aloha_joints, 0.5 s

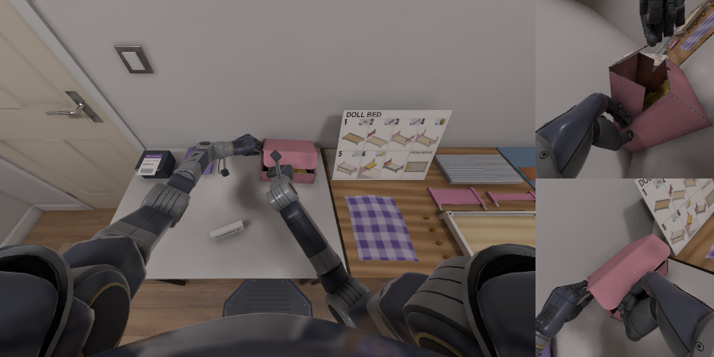R joints -35 8 1 97 -32 -63 118, 528 -13 918, 58 56 -60, 54 -81 -23, 0, tips 21 44 80, 18 42 121, 6 44 74, -10 40 66, -22 39 60. L joints 8 53 -36 15 118 -61 -126, 671 39 861, 41 -51 -76, -13 79 -60, 9, tips 15 -35 125, 24 -59 126, 7 -59 125, -10 -40 66, -22 -39 59. Torso joints 639. Base. Head 0 56. Camera 102 1 1488, 56 0 -83, 0 -100 0
[0.145, 0.923, -0.635, 0.256, 2.068, -1.063, -2.207, 0.09, 0.015, -0.035, 0.125, 0.024, -0.059, 0.126, 0.007, -0.059, 0.125, -0.010, -0.040, 0.066, -0.022, -0.039, 0.059, -0.605, 0.144, 0.021, 1.686, -0.561, -1.097, 2.053, 0.00, 0.021, 0.044, 0.080, 0.018, 0.042, 0.121, 0.006, 0.044, 0.074, -0.010, 0.040, 0.066, -0.022, 0.039, 0.060, 0.639, 0.000, 0.000, 0.000, 0.000, 0.978]

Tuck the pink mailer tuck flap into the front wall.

[0.135, 0.924, -0.637, 0.233, 2.061, -1.059, -2.220, 0.00, 0.015, -0.035, 0.125, 0.022, -0.049, 0.122, 0.007, -0.058, 0.126, -0.010, -0.040, 0.066, -0.021, -0.040, 0.059, -0.631, 0.090, -0.001, 1.749, -0.596, -1.115, 2.101, 0.00, 0.021, 0.044, 0.081, 0.018, 0.047, 0.124, 0.006, 0.043, 0.075, -0.010, 0.040, 0.066, -0.022, 0.039, 0.060, 0.639, 0.000, 0.000, 0.000, 0.000, 0.978]
